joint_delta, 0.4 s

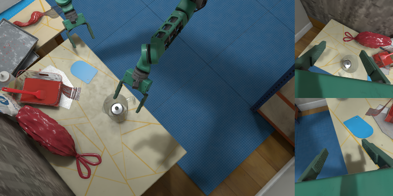R joints 33 -11 2 66 81 -86 76, 329 -221 56, 39 68 -61, 91 -39 14, 104. L joints 0 2 -18 121 162 66 -18, 555 236 345, 76 0 -65, 0 -100 0, 104. Torso joints 177. Base. Camera 859 553 1779, -25 -17 -95, -54 84 -1

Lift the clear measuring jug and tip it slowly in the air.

R500494503509500495507500 L500499503503498506498500 T485
